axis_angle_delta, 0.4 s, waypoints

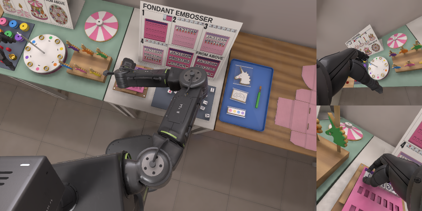R 533 -119 36, 12 26 -96, 90 -43 0, 7, tips 13 26 104, 13 53 105, 6 37 53, -8 35 48, -18 34 43. L 511 205 350, 0 0 -100, -100 0 0, 81, tips 13 10 103, 18 -89 104, 3 -90 105, -11 -90 102, -24 -88 86. Base. Camera 140 -239 909, 20 -2 -98, -17 -99 -1

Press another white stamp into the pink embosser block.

right position: 0.0 -0.1 0.0; gripper: 1.0; thumb: 0.0 -0.3 0.0; index: 0.0 0.3 0.0; middle: 0.0 0.0 0.0; ring: 0.0 0.0 0.0; little: 0.0 0.0 0.0
left position: 0.0 -0.1 0.0; rotation: 0.33 -0.91 0.25 0.1
base: 0.0 0.0 0.0
